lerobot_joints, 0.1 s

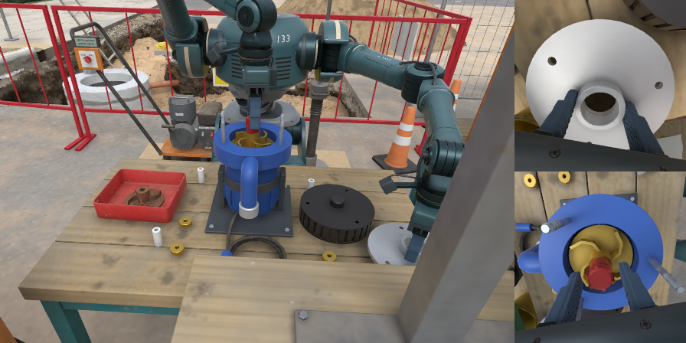R joints 140 4 -128 88 -36 71 138, 434 -5 973, 1 -1 -100, -99 -15 -1, 46. L joints 89 36 -100 51 -84 81 -106, 605 341 778, 0 0 -100, -86 50 0, 56. Torso joints 263. Base. Camera 1110 24 1260, -85 -2 -53, -4 100 3
{"right_j1.pos": 139.5, "right_j2.pos": 4.3, "right_j3.pos": -128.1, "right_j4.pos": 88.4, "right_j5.pos": -36.1, "right_j6.pos": 70.5, "right_j7.pos": 137.8, "right_grip.pos": 42, "left_j1.pos": 89.0, "left_j2.pos": 35.9, "left_j3.pos": -100.2, "left_j4.pos": 50.5, "left_j5.pos": -83.7, "left_j6.pos": 81.2, "left_j7.pos": -106.1, "left_grip.pos": 51, "t1.pos": 263.2, "forward.pos": 0.0, "left.pos": 0.0, "turn_left.pos": 0.0}

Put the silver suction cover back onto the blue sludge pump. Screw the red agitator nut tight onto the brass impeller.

{"right_j1.pos": 139.6, "right_j2.pos": 4.8, "right_j3.pos": -127.3, "right_j4.pos": 88.2, "right_j5.pos": -36.4, "right_j6.pos": 71.4, "right_j7.pos": 135.7, "right_grip.pos": 42, "left_j1.pos": 89.7, "left_j2.pos": 36.1, "left_j3.pos": -100.2, "left_j4.pos": 50.9, "left_j5.pos": -83.7, "left_j6.pos": 81.8, "left_j7.pos": -105.9, "left_grip.pos": 42, "t1.pos": 263.4, "forward.pos": -0.1, "left.pos": 0.0, "turn_left.pos": 0.0}
